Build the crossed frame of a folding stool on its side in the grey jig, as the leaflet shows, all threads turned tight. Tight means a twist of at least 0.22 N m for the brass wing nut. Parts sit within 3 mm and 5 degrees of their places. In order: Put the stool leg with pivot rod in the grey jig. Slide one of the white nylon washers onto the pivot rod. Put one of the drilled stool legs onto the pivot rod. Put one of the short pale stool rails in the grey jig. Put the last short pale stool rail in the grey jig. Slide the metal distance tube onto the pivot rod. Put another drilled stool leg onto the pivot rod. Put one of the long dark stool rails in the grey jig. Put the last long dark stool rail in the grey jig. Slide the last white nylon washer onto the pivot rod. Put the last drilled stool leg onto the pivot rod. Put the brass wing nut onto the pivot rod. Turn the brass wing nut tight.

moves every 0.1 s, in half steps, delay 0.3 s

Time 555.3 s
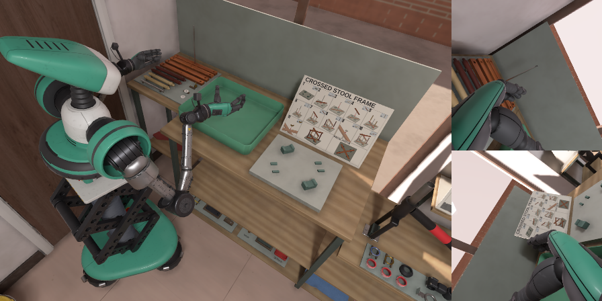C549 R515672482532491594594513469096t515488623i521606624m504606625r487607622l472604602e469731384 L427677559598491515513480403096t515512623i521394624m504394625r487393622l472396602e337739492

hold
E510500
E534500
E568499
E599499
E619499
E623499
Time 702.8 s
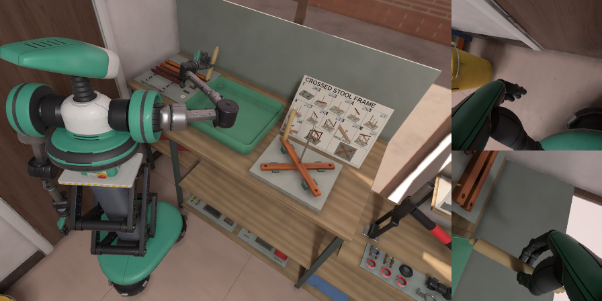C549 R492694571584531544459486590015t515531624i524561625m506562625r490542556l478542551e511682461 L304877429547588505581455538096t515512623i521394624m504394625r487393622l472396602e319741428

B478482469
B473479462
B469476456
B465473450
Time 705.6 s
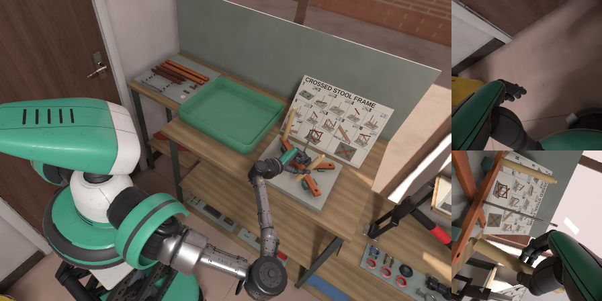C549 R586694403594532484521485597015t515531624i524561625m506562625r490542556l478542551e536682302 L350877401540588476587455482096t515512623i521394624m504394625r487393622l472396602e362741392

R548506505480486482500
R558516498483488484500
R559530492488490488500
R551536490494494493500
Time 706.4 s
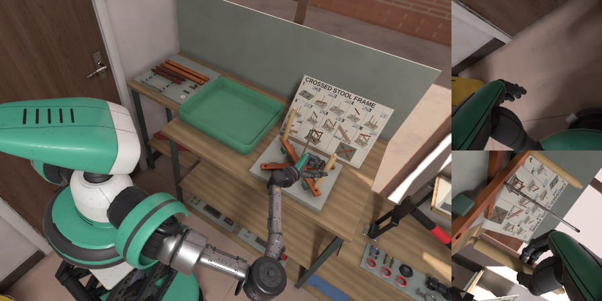C549 R604700404599513492508500600015t515531624i524561625m505561625r490543556l478542551e535683302 L350877401540588476587455482096t515512623i521394624m504394625r487393622l472396602e362741392

hold
hold
hold
R498502499496500500500
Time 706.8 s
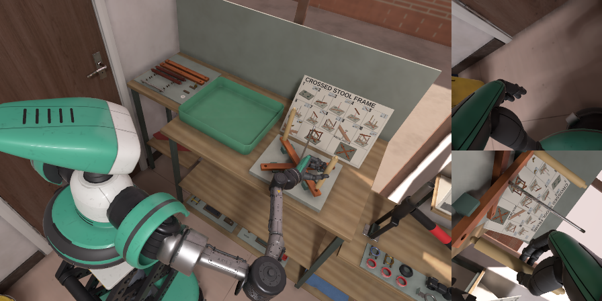C549 R605701404599513492508500600015t515531624i524561625m505561625r490543556l478542551e535684302 L350877401540588476587455482096t515512623i521394624m504394625r487393622l472396602e362741392

R499504497494500499500
R499504497493500501500
R499504497495500502500
R498502499t503535484
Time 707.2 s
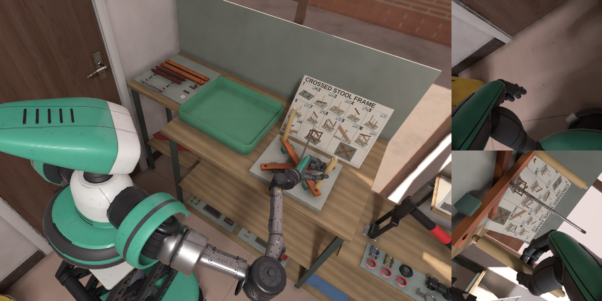C549 R605702404599513492508502600015t515531624i522561625m504561625r490543556l478542551e535684302 L350877401540588476587455482096t515512623i521394624m504394625r487393622l472396602e362741392

R498500499
hold
hold
hold
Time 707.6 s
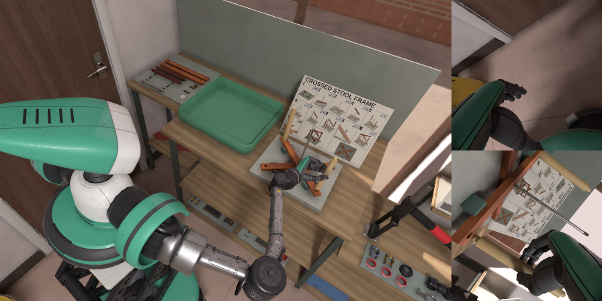C549 R605703403599514492508505600015t515531624i522561625m504561625r490543556l478542551e535684302 L350877401540588476587455482096t515512623i521394624m504394625r487393622l472396602e362741392

R500500500497498501500
R499502502495498502500
R500504500
R500504500497500501500t502535484
R500504500
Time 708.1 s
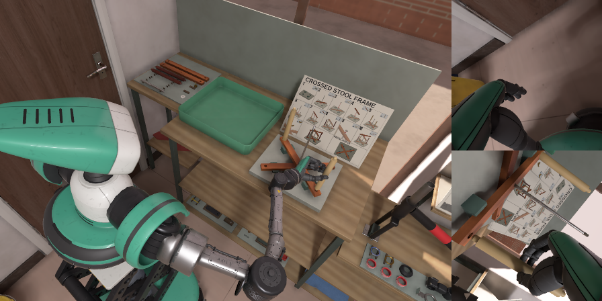C549 R605703403599514492507505600015t515531624i522561625m504561625r490543556l478542551e535684302 L350877401540588476587455482096t515512623i521394624m504394625r487393622l472396602e362741392

R500504500
R500504500
R500504500
R500508500
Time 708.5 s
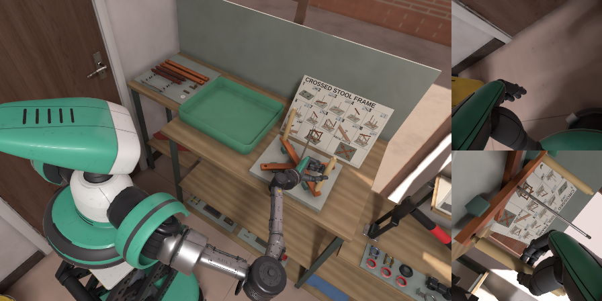C549 R605704403599514492507508599015t514531624i522561625m504561625r490543556l478542551e535684302 L350877401540588476587455482096t515512623i521394624m504394625r487393622l472396602e362741392

R500500500
hold
hold
hold
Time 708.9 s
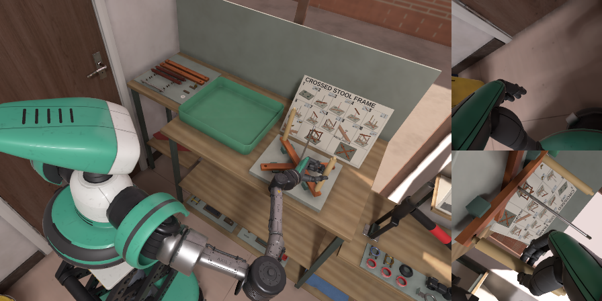C549 R605704403599514492507508599015t513531624i522561625m504561625r490543556l478542551e535684302 L350877401540588476587455482096t515512623i521394624m504394625r487393622l472396602e362741392

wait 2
R501494498
R501488498502500501500
R498488499
R498494499504502500500
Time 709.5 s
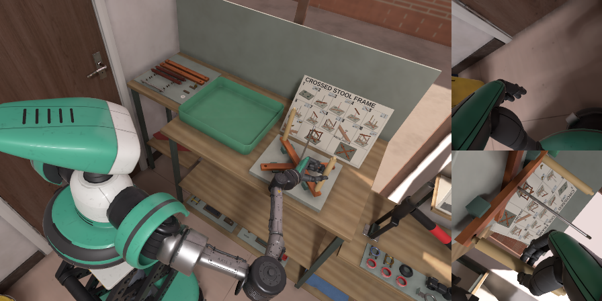C549 R605704403599514492507508599015t514531624i522561625m504561625r490543556l478542551e535684302 L350877401540588476587455482096t515512623i521394624m504394625r487393622l472396602e362741392

R498498499
R498502499503500499500t502535485i499482493
R498500499502500501500
R500500500
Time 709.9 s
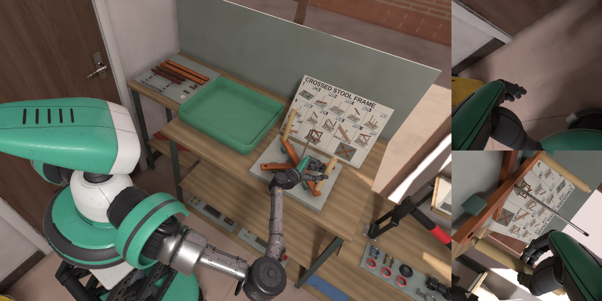C549 R605702403599515492507506600015t514531624i522561625m504561625r490543556l478542551e535683302 L350877401540588476587455482096t515512623i521394624m504394625r487393622l472396602e362741392

hold
hold
R500500500503500499500t505536484i496485494
R500500500507500499500
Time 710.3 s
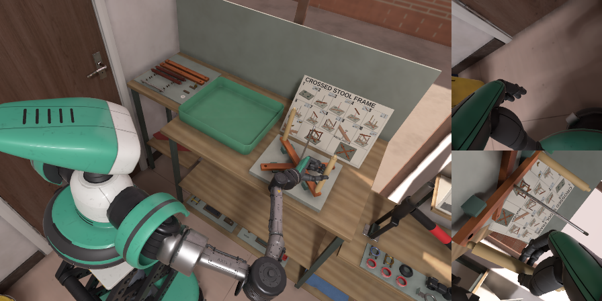C549 R604703403598515492508505600015t512530624i524559625m505561625r490543556l478542551e535683302 L350877401540588476587455482096t515512623i521394624m504394625r487393622l472396602e362741392

R499500502507500499500
R499500502507502499500
R499500502507502499500t507536484i499484493m501483491
R500500500508502497500
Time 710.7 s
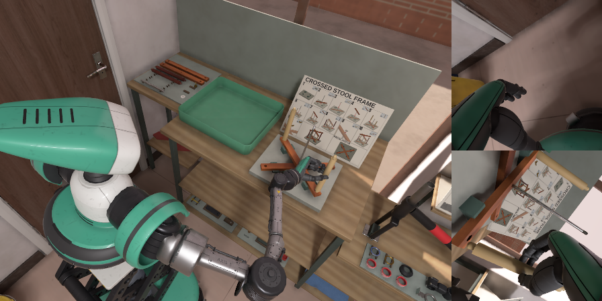C549 R604703403599515492508502600015t511530624i522559625m504561625r490543556l478542551e535684302 L350877401540588476587455482096t515512623i521394624m504394625r487393622l472396602e362741392

R500500500507500499500
R500500500507500499500
hold
hold
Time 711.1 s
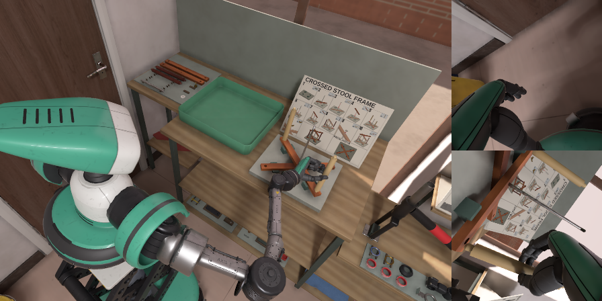C549 R604703403599514492509496600015t512530624i524559624m507561625r490543556l478542551e535685302 L350877401540588476587455482096t515512623i521394624m504394625r487393622l472396602e362741392

hold
R497498501503500499500t508537484
R497498501505502498500
R500498500505502498500
R500500500505500498500
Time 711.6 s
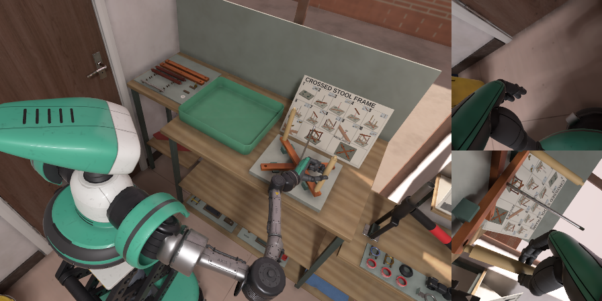C549 R604703403599514492509494599015t512530624i524558624m508561625r490543556l478542551e535685302 L350877401540588476587455482096t515512623i521394624m504394625r487393622l472396602e362741392

R499500502505500498500
R497498501504502500500
Rt508537483
R500498500
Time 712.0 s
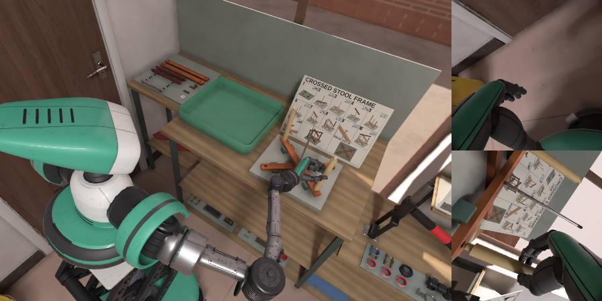C549 R604703403599513492509490599015t513530625i524559624m508561625r490543556l478542551e535686302 L350877401540588476587455482096t515512623i521394624m504394625r487393622l472396602e362741392

R500500500501500498500
hold
hold
R501498498497498501500
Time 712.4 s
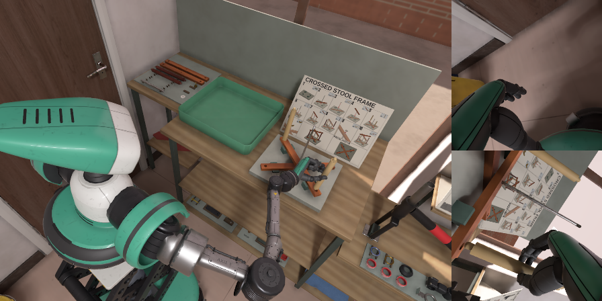C549 R604703404599514491510488599015t513530625i525559624m508561625r490543556l478542551e535686302 L350877401540588476587455482096t515512623i521394624m504394625r487393622l472396602e362741392

R501496498495498502500
R501496498493498501500
R500498500493498501500t508537483
R500498500495500502500
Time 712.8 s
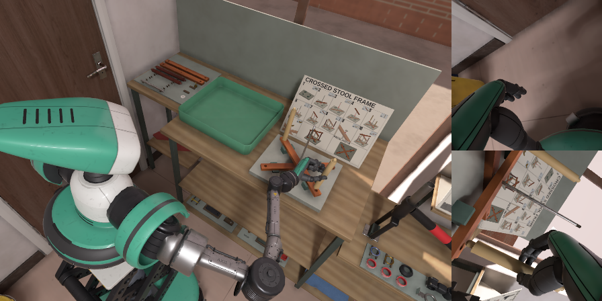C549 R604703404599513492510488599015t514530625i525559625m508561625r490543556l478542551e535686302 L350877401540588476587455482096t515512623i521394624m504394625r487393622l472396602e362741392

R501498498495500502500
hold
hold
R500498500
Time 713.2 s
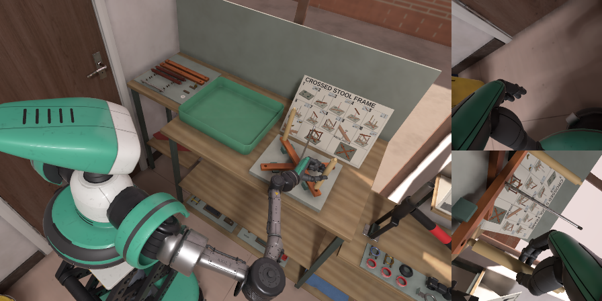C549 R604702403599514492509493599015t516530625i525560625m508560624r490543556l478542551e535685302 L350877401540588476587455482096t515512623i521394624m504394625r487393622l472396602e362741392

hold
hold
R500498500497500501500
R500498500493498501500
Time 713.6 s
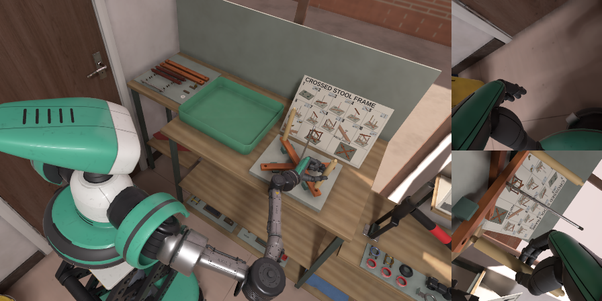C549 R604702403599514492509494599015t517530625i525560625m508560624r490543556l478542551e535685301 L350877401540588476587455482096t515512623i521394624m504394625r487393622l472396602e362741392

R500498500490498502500
R500500500492500503500
R500500500493500501500
R500498500493498501500
R500496500493498501500
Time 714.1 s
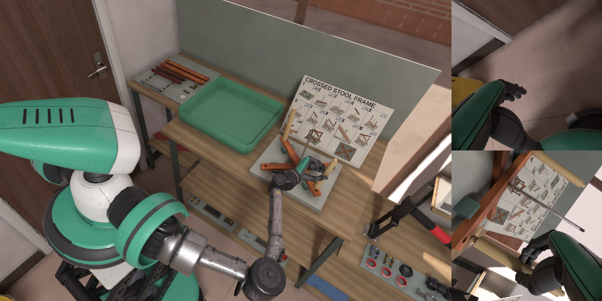C549 R604702403599515492508499600015t517530625i525560625m508560624r490543556l478542551e535684302 L350877401540588476587455482096t515512623i521394624m504394625r487393622l472396602e362741392

R498498499493500501500t504537483m498485493
hold
R499498502
hold
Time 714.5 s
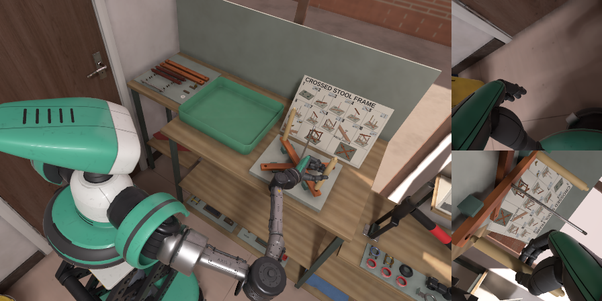C549 R604702403599515492507504600015t517530625i525560625m508560624r490543556l478542551e535684302 L350877401540588476587455482096t515512623i521394624m504394625r487393622l472396602e362741392

R500498500
hold
R501502498
R501504498503500499500
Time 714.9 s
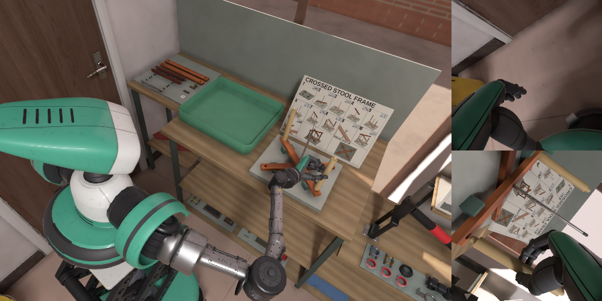C549 R604702403598515492508506600015t516530625i525560625m508560624r490543556l478542551e535684302 L350877401540588476587455482096t515512623i521394624m504394625r487393622l472396602e362741392

R501506498
R500504500
R500504500
R498506499
R498506499
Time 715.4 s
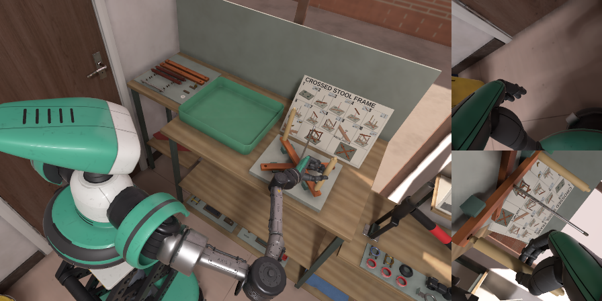C549 R604703403599515492507505600015t516530625i525560625m508560624r490543556l478542551e535684302 L350877401540588476587455482096t515512623i521394624m504394625r487393622l472396602e362741392

R500506500
R500498500
R500498500
hold
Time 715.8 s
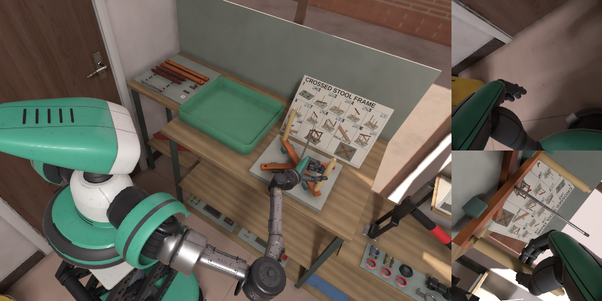C549 R604703403599515492507504600015t516530625i525560625m508560624r490543556l478542551e535684302 L350877401540588476587455482096t515512623i521394624m504394625r487393622l472396602e362741392

hold
hold
hold
R500494500
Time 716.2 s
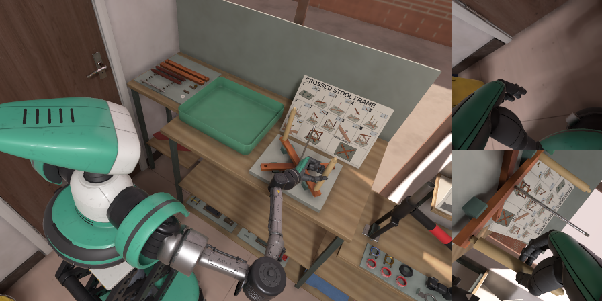C549 R604703403599515492508505600015t516530625i525560625m508560624r490543556l478542551e535684302 L350877401540588476587455482096t515512623i521394624m504394625r487393622l472396602e362741392

R502490501
R504490502501500498500
R505496503502500496500
hold
hold
